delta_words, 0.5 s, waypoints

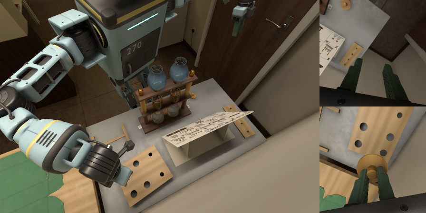R -143 582 64, 0 100 -1, 91 0 -41, 16. L 399 443 718, 13 98 -12, 70 0 72, 38. Base. Camera 1604, 0 86 52, 100 0 0

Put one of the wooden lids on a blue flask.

R right 65 up 178 away 62 ccw 18 close 16 L down 1 B500500500
